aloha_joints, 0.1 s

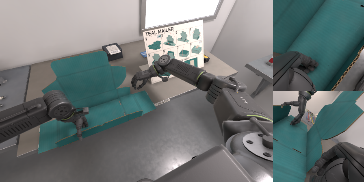R joints 53 49 -62 66 128 -63 -78, 556 -229 50, 0 37 -93, 30 89 35, 4, tips 13 31 103, 18 47 104, 4 49 105, -10 50 102, -24 52 92. L joints 75 36 -94 107 70 -77 61, 425 85 39, -51 8 -85, -83 20 52, 81, tips 13 8 103, 18 -89 104, 3 -88 105, -10 -90 102, -23 -87 86. Torso joints 752. Base. Camera 120 -34 569, 60 -27 -75, -41 -91 0
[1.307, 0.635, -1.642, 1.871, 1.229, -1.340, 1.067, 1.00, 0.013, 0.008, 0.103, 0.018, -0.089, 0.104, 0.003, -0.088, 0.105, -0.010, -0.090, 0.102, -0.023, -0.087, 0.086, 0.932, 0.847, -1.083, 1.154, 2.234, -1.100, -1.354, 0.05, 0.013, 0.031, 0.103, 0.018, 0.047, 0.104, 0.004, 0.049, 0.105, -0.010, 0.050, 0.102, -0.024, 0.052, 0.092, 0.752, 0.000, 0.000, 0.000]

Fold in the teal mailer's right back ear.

[1.288, 0.625, -1.648, 1.833, 1.264, -1.334, 1.036, 1.00, 0.012, 0.006, 0.103, 0.018, -0.089, 0.104, 0.006, -0.106, 0.101, -0.010, -0.090, 0.102, -0.023, -0.088, 0.085, 1.018, 0.694, -1.084, 0.897, 2.206, -1.166, -1.356, 0.08, 0.013, 0.029, 0.105, 0.018, 0.049, 0.105, 0.004, 0.048, 0.105, -0.010, 0.050, 0.102, -0.024, 0.052, 0.092, 0.750, 0.000, 0.000, 0.000]
